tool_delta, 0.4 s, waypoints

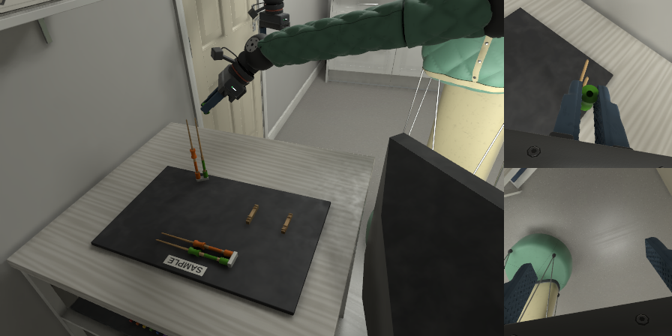R 60 393 1261, 0 100 0, -65 0 76, 110. L -153 408 837, -76 64 -6, -8 0 100, 13. Base. Camera 1492, -4 60 80, 100 6 0

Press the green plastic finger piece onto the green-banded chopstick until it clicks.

R500500500 L516501532500500500487 B500500500
